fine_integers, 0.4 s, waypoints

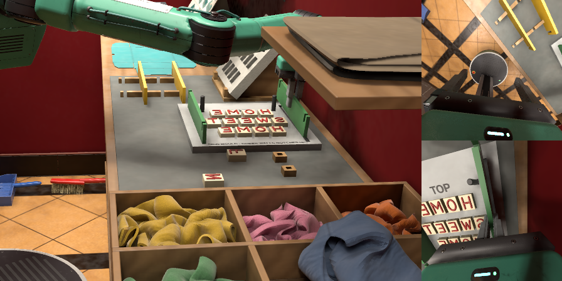R 692 -463 78, -4 7 -100, 88 -48 -7, 9. L 359 83 284, 0 0 -100, 17 -99 0, 110. Base. Camera -551 -1677 636, 58 73 -37, 79 -61 4
69172,-46290,7765,-26324,-15575,-82,861,35945,8279,28404,31296,2618,-60,11000,0,0,0

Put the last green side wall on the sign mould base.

69244,-47009,7310,-26272,-15549,-274,0,35887,8283,28421,31284,2617,-38,11000,14,-7,0
